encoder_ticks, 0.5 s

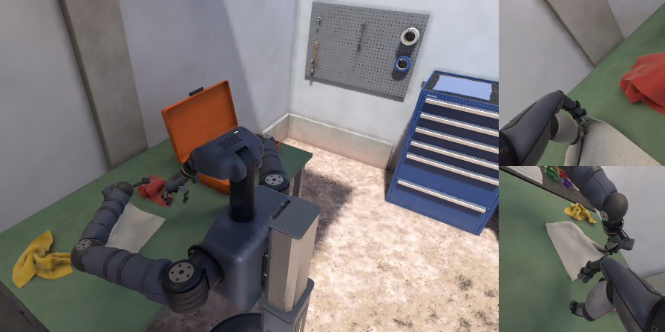R joints 85 56 -79 126 76 -64 28, 462 -126 902, 1 0 -100, 71 70 0, 44, tips 15 18 124, 24 77 125, 6 76 126, -10 41 66, -22 39 60. L joints 84 15 -89 75 40 -56 62, 707 -19 858, 26 -6 -96, -94 23 -26, 2, tips 14 -39 124, 23 -56 125, 6 -55 125, -11 -43 56, -22 -42 51. Torso joints 568. Base. Camera -342 559 1803, 45 -68 -58, -83 -55 1
3019,2689,1151,3477,2908,1320,2361,44,15,18,124,24,77,125,6,76,126,-10,41,66,-22,39,60,3000,2216,1035,2901,2504,1416,2750,2,14,-39,124,23,-56,125,6,-55,125,-11,-43,56,-22,-42,51,568,0,0,2048

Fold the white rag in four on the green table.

3002,2643,1141,3425,2904,1341,2316,32,15,25,123,24,74,125,6,72,125,-10,41,65,-21,39,58,3000,2217,1035,2902,2503,1416,2751,0,16,-48,121,22,-51,124,6,-51,123,-10,-43,56,-21,-41,52,568,0,0,2048
